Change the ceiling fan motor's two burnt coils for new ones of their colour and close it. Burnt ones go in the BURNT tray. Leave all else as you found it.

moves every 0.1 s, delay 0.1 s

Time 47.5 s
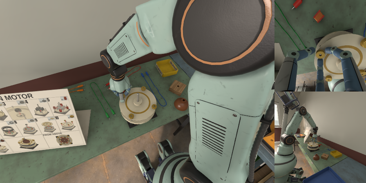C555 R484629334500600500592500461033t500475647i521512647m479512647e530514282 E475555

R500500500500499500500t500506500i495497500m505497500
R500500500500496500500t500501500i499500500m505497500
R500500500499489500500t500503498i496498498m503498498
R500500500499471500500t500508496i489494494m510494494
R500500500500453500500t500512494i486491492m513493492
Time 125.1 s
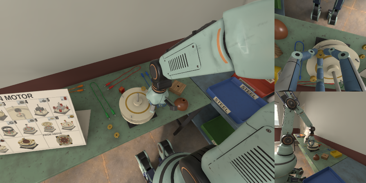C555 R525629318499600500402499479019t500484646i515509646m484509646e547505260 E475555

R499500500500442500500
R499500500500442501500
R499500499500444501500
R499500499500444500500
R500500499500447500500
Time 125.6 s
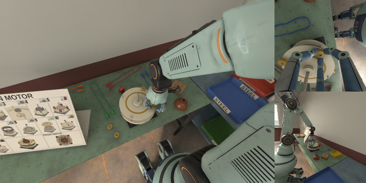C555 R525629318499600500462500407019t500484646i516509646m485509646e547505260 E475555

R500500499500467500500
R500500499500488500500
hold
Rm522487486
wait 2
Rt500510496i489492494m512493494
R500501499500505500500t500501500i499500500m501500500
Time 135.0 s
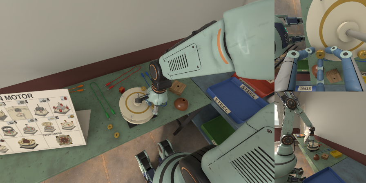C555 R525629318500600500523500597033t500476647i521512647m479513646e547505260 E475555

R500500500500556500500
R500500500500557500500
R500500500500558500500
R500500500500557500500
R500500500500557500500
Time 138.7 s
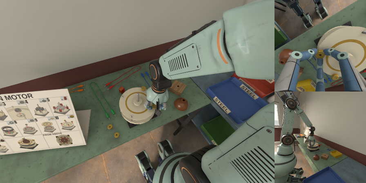C555 R525629318500600500413500549019t500483646i514510647m484508646e547505260 E475555

R500499500500444500500
R500499500500443500500
R500499500500443501500
R500499500500443501500
R500499500500444500500
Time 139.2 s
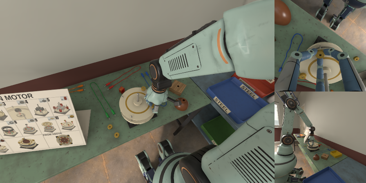C555 R525629318499600500415500447019t500483646i514510647m484508646e547505260 E475555

R499499500500443500500
R499499500500444500500
R500499500500448500500
R500499500500466500500t500515493i483485489m515492492
hold
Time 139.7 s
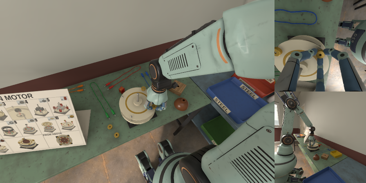C555 R525629318500600500502500400019t500483646i514510647m485509646e547505260 E475555

hold
hold
Rt500508497i491492495m508495496
R500500500500504501500t500501500i499500500m500499500
R500500500500524500500t500498500i502501500m498501500
R500500500500546500500t500496500i503502500m497502500
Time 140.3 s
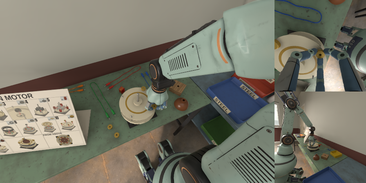C555 R525629318500600500510500400020t500482647i515510647m484509646e547505260 E475555

R500500500500555500500t500494499i506503499m495503499
R500500500500556500500t500494499m495503500
R500500500500557500500t500497500i504501500m497502501
R500500500500557499500
R500500500499558499500i500499500
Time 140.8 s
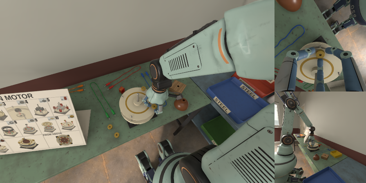C555 R525629318499600501423500436034t500475646i521513647m478512646e547505259 E475555

R500500500500557500500
R500500500500558500500
R500500499500557500500
R500500500500557500500
R500500500500556500500
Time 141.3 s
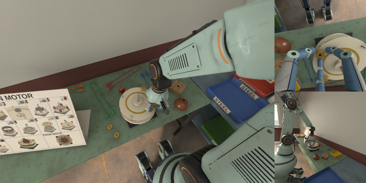C555 R525629318500600500408500539034t500475647i521512647m478513647e547505259 E475555

R500500500500556500500
R500500500500558500500
R500500500500557500500
R500500500500557500500
R500500500500557500500
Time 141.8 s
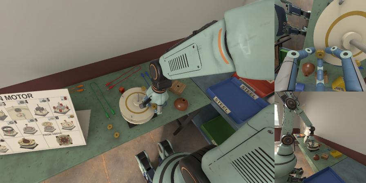C555 R525629318500600501490499599034t500475647i521512647m478513647e547505259 E475555

R500500500500558500500
R500500500500557500500
R500500500500556500500
R500500500500556500500
R500500500500557500500
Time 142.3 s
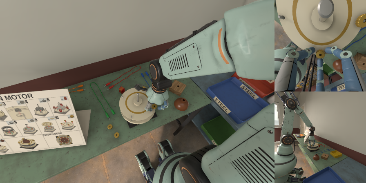C555 R525629318500600500583500556034t500475647i521512647m478513647e547505259 E475555

R500500500500557500500
R500500500500556500500
R500500500500557500500
R500500500500553500500
R500500500500533500500
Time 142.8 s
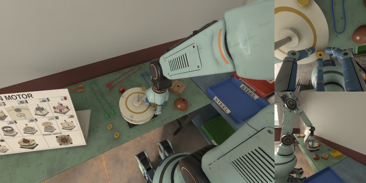C555 R525629318499600501589501453034t500475647i521512647m478513647e547505259 E475555

R500500500500511500500
hold
hold
Rt500505500i496497500m505497500
hold
Rt500505500i496497500m505497500
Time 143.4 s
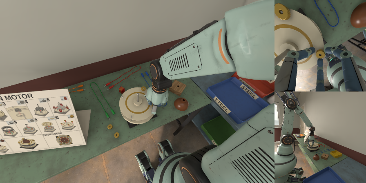C555 R525629318499600501571501430032t500476647i521512647m479512647e547505259 E475555

R500500500500499500500t500505500i495498500m505497500
R500500500500495500500t500505500i495498500m505497500
R500500500500489500500t500501499i498499499m502499499
R500500500500472500500t500506497i492495496m509495495
R500500500500454500500t500511494i486490491m516492491
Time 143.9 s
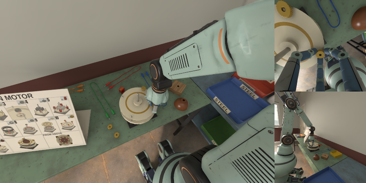C555 R525628318499600501577501436022t500482647i517510648m483509648e547505259 E475555

R499500500500446500500t500515493i482488489m519490489
R499500500500443500500t500514493
R500499500500443500500i484488490
R500499500500444500500
R500499500500444500500
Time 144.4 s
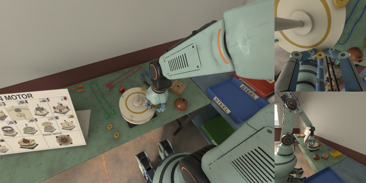C555 R525629318500600500596500528019t500483646i515510646m485509647e547505260 E475555

R500499500500444501500
R500499500500443501500
R499499500500444500500
R499499500500444500500
R500499500500444500500
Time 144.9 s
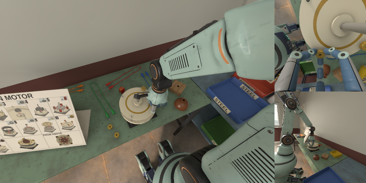C555 R525629318500600500522500598019t500483646i515510646m485509647e547505259 E475555

R500499500500443500500
R499499500500443500500
R499499500500444500500
R500499500500444500500
R500499500500445500500
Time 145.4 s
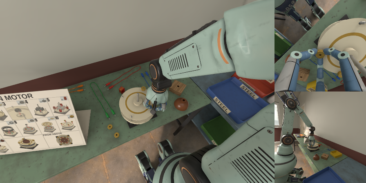C555 R525629318500600500425500566019t500482646i515509646m485509647e547505259 E475555

R500499499500443500500
R500499499500443500500i485487491
R500499500500444500500
R500499500500444500500
R500499500500443500500
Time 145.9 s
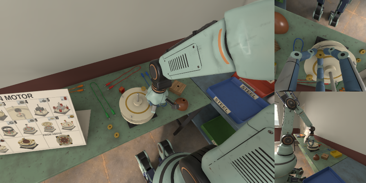C555 R525629318500600501405500467019t500482646i516509646m485509646e547505259 E475555

R500499500500443500500
R500499500500444500500
R500499500500444500500
R500499500500448500500
R500499500500467500500
